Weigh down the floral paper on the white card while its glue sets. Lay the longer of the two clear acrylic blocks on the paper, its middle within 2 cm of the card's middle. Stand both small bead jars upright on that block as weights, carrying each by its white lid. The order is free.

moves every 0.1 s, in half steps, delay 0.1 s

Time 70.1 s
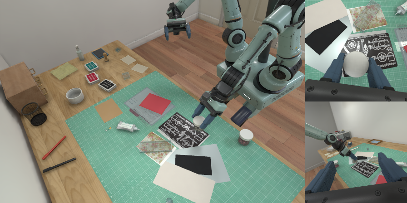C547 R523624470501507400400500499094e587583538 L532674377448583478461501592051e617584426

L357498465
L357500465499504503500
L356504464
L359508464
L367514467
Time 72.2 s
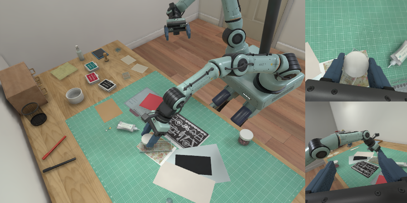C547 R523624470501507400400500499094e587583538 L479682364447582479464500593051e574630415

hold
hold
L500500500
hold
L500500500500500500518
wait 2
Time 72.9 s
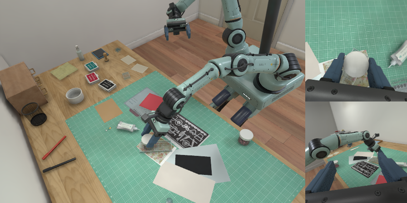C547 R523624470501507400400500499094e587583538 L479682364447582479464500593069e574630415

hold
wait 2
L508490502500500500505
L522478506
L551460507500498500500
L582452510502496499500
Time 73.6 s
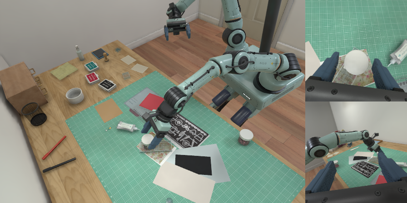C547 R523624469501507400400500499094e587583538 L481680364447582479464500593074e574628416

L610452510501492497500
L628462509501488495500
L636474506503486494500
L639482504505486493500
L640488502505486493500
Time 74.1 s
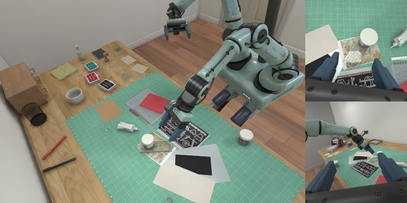C547 R523624470501507400400500499094e587583538 L506672366451584476457500590074e591600425

L641492499505486493500
L641498499505486493500
L642502498505486493500e582446517
L641506496505486493500
L641508496503486494500e573460522
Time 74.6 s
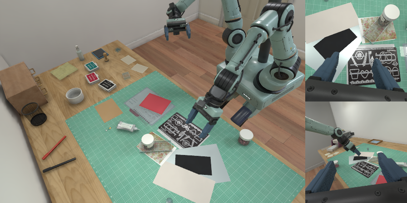C547 R523624470501507400400500499094e587583538 L532671366456586475449499586074e606589426

L640510494503486494500e570466524
L640512494503486494500
L640514494503484494500
L638518494503484494500
L627520495503486494500
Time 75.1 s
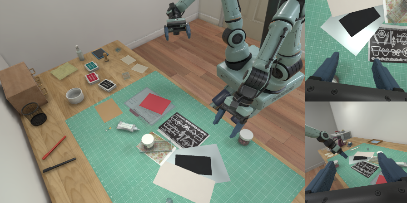C547 R523624470501507400400500499094e587583538 L563674366463589473440499580074e624581431

L613520494503488494500
L586518496502490496500
L558514496
L531510498501496497500
hold
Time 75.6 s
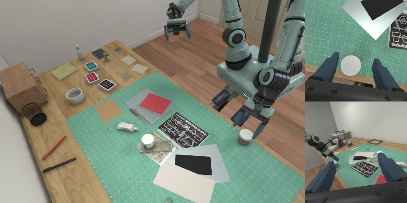C547 R523624470501507400400500499094e587583538 L580677365466590472435499576074e630579433

hold
hold
hold
L503510501
L505522501
L510538501
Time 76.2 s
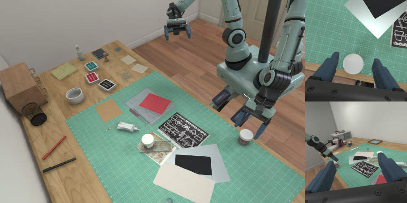C547 R523624470501507400400500499094e587583538 L581678365467590472435500576074e629579433

L510544501
L507540500
L505530501
L503518501
hold
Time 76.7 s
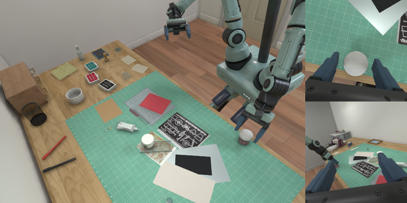C547 R523624470501507400400500499094e587583538 L582685365468590472435500576074e630580427

hold
hold
hold
L500500500500500500469
hold
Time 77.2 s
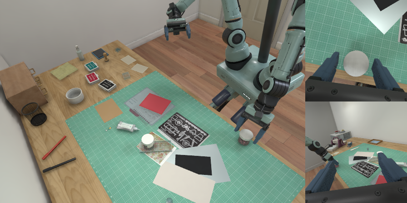C547 R523624470501507400400500499094e587583538 L583687365467590472435500576070e630580425

hold
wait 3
L496486500e502498508
L486474499
L458456499500504500500
L428448500500508500500
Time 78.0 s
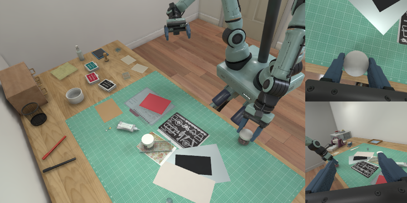C547 R523624470501507400400500499094e587583538 L582685365467590472435500576051e631580427

L400450499500512500500
L382458500500514500500
L373468500500514500500
L368476501500514500500
L368484501501514502500e429532481
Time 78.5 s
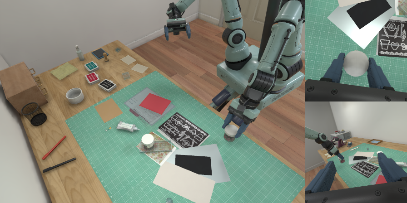C547 R523624470501507400400500499094e587583538 L560675365466591475442500581051e617583430

L367490499501516502500e425538479
L367494499499516503500e422544481
L366496500499516503500e416550484
L364498501499516503500
L366502500500516500500
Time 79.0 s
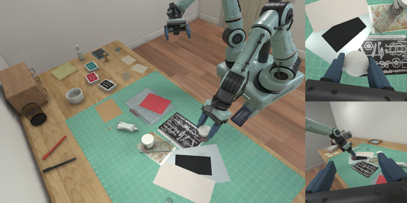C547 R523624470501507400400500499094e587583538 L533673365463591479451500587051e601592427

L366506500500516500500
L368510501500516500500
L377514500499514503500
L393516500499512503500
L418516499499510503500
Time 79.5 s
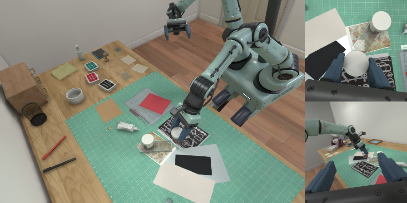C547 R523624470501507400400500499094e587583538 L506675365461591483460500592051e584609422

L444514500
L470510501
L487504501500502500500
hold
hold
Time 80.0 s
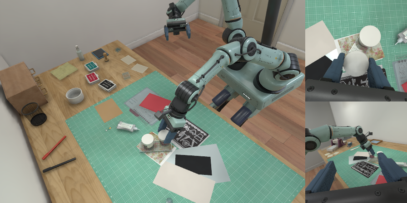C547 R523624470501507400400500499094e587583538 L497677365460590484464500593051e580616419

hold
hold
L496510498
L491518496
L490526494
L491524496
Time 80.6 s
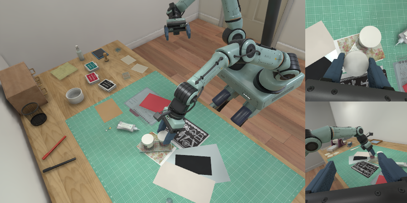C547 R523624470501507400400500499094e587583538 L496680364460591485464500593051e578618419

L496520498
hold
L500508500
hold
hold
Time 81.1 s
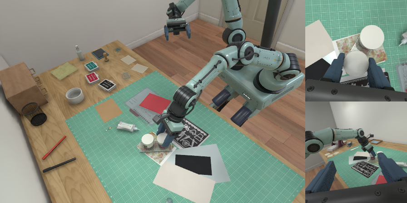C547 R523624470501507400400500499094e587583538 L496683364460590485464500593051e578619418

L500500500
hold
hold
L500500500500500500518
hold
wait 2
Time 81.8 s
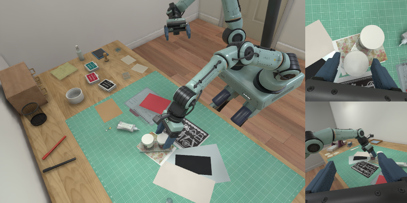C547 R523624470501507400400500499094e587583538 L496683364460590485464500593069e578619418

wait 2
L505490501500500500525
L512476505
L526452513
L541432518
L555418523
L563416528
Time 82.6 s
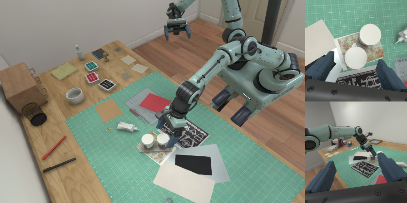C547 R523624470501507400400500499094e587583538 L500675366460590484464500593094e583610422

L567424531500500500500
L562436531
L551454524
L535470517
L519484509
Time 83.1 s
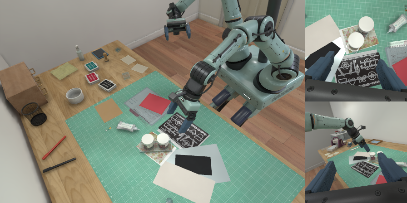C547 R523624470501507400400500499094e587583538 L512661372460590484464500593094e594597427

hold
hold
hold
hold
hold
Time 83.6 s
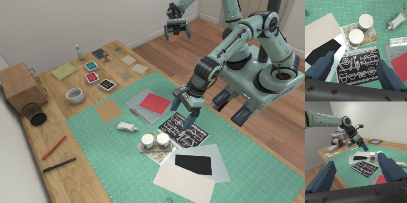C547 R523624470501507400400500499094e587583538 L514659372460590484464500593094e596596428

hold
hold
hold
hold
hold
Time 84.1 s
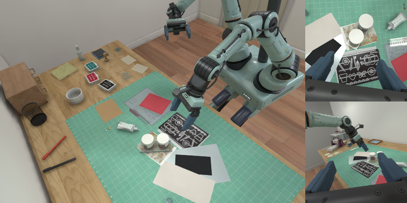C547 R523624470501507400400500499094e587583538 L514659372460590484464500593094e596596428

done
